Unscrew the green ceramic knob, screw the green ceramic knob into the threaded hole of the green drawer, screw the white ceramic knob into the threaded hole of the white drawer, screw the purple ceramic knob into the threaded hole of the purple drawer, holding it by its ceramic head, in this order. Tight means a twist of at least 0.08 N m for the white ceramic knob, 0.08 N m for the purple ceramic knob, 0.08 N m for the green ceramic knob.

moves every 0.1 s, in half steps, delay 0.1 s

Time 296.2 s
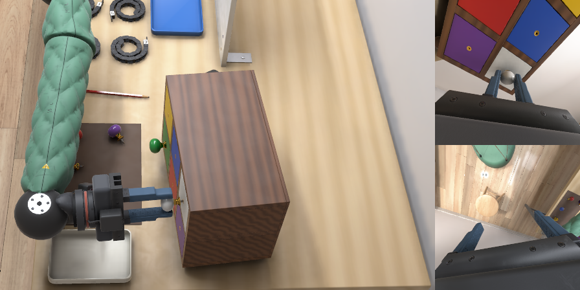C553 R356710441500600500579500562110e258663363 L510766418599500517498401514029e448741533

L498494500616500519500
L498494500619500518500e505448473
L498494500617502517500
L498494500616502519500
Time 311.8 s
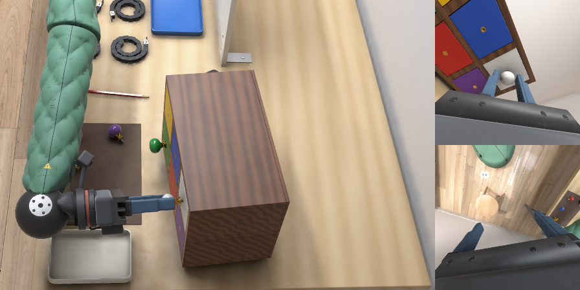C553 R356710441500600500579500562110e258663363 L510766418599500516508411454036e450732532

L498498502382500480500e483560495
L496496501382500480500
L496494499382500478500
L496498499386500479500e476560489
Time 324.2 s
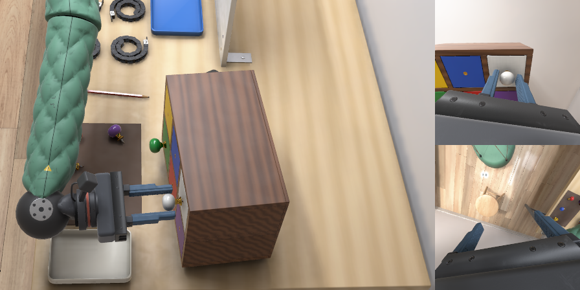C553 R356710441500600500579500562110e258663363 L510766418599500517517501401036e452718527

L498498502382500480500
L496496501384500479500
L496498501384500479500e487564502
L496496499384500479500
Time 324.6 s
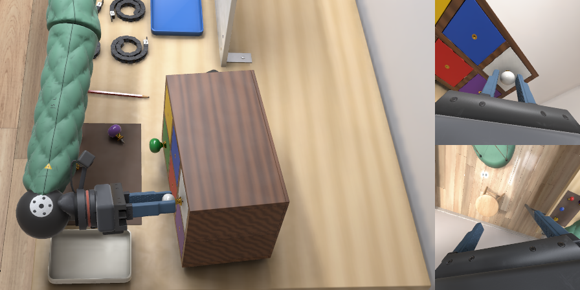C553 R356710441500600500579500562110e258662363 L510766418599500517512431429036e451727530

L496494499382500478500
L496496501382500480500e481564494
L498496502384500481500
L498496502384500479500e479556492
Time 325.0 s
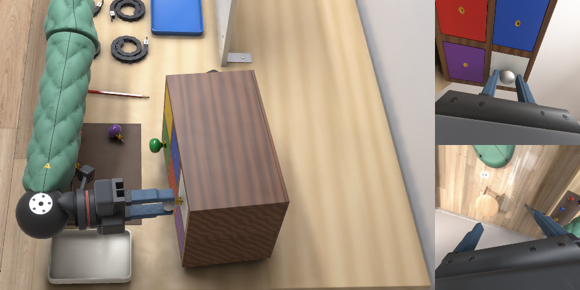C553 R356710441500600500579500562110e258663363 L510766418599501517498402517036e448741534

L496498501386500479500
L496494499407500484500
L496496499443500489489
L496496499488500498500
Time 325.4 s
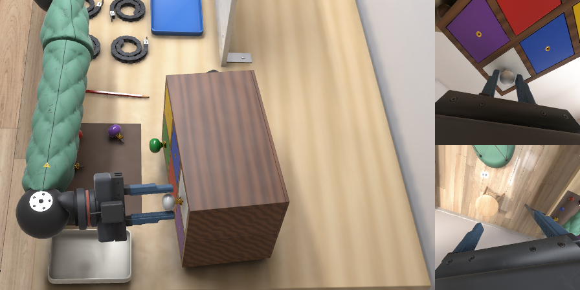C553 R356710441500600500579500562110e258663363 L510766418599500517488434574036e445751535

L496496501534500505500e501484484
L496494501575500511500
L498494502605500517500
L498494502618500520500e513448476
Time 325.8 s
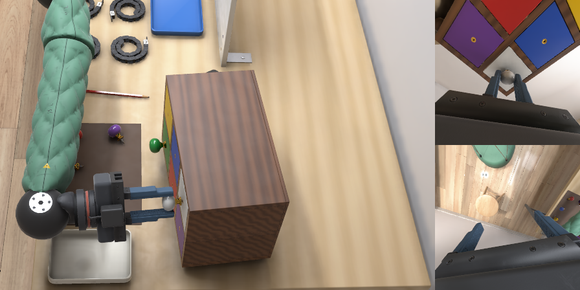C553 R356710441500600500579500562110e258662363 L510766418599500517494407536029e447744534

L498494502618500520500
L498494502617500517500
L498494502619500518500e506450471
L498494502618500520500
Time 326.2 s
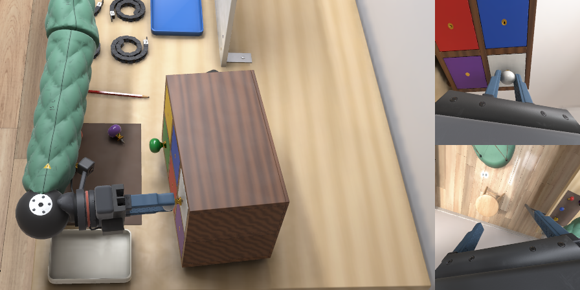C553 R356710441500600500579500562110e258663363 L510766418599500516508413452029e450732532

L498494502616500519500
L498494502619500518500e500450467
L498494502617500517500
L498494500616500519500
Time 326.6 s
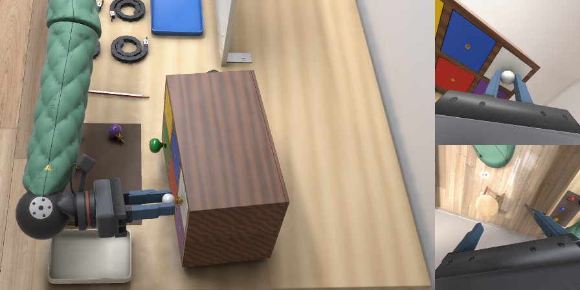C553 R356710441500600500579500562110e258663363 L510766418599500517516483403029e452720528

L498494500616500519500e494454460
L498494500618502520500
L498494502616500519500
L500494502618500520500e489456455
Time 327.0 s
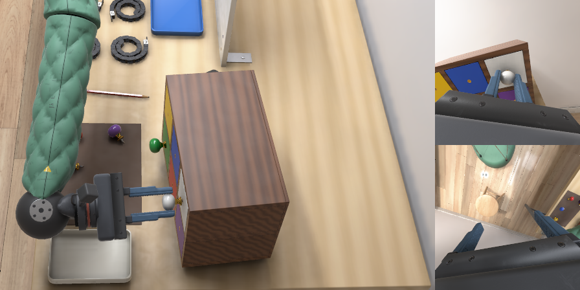C553 R356710441500600500579500562110e258663363 L510766418599500516512565425029e452708523

L498494500616500519500
L498494500615500519500
Re503510496 L498494502601500516510e483462454
L498494502520500502507
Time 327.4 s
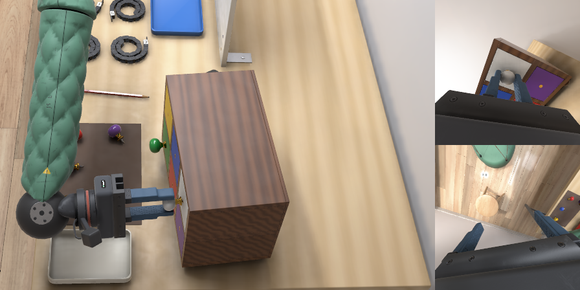C553 R356710441500600500579500562110e258663363 L510766418599501517500600496029e450697517

L498494502435500487500
L498498502392500480500
L498498502384500481500
L496496499382500478500e500566512
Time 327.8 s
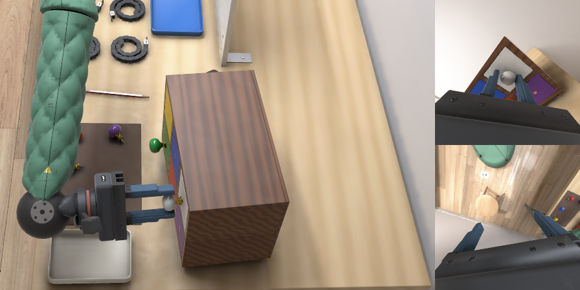C553 R356710441500600500579500562110e258663363 L510766418599501517510578438036e451706522

L496496499382500478500
L496496499384500479500
L498496502382500478500e494566509
L498496502382500478500
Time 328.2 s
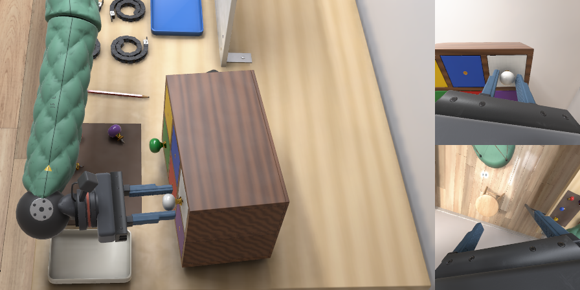C553 R356710441500600500579500562110e258663363 L510766418599501517517513402036e452715526

L496496501380500478500
L496498501384500479500e488562500
L496496499384500479500
L496494499382500478500
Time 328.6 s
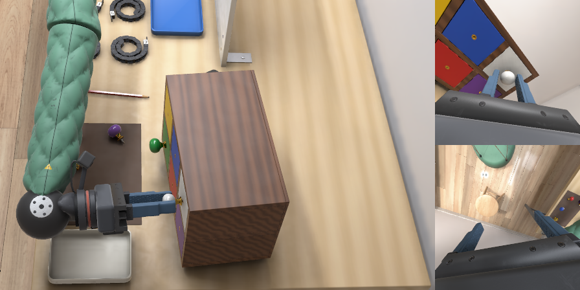C553 R356710441500600500579500562110e258663363 L510766418599500517511423437036e451730531

L498498502384500479500e484560499
L498496502384500479500
L496496501382500480500
L496496501382500480500e479560494
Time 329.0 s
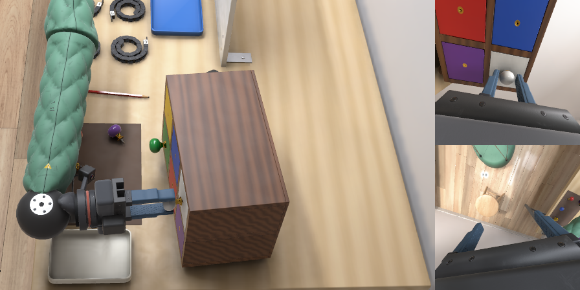C553 R356710441500600500579500562110e258663363 L510766418599501517498402518036e448742534

L496496499388500480500
L496496499412500482500
L496498501441500488490
L498494502490500498500e495504487
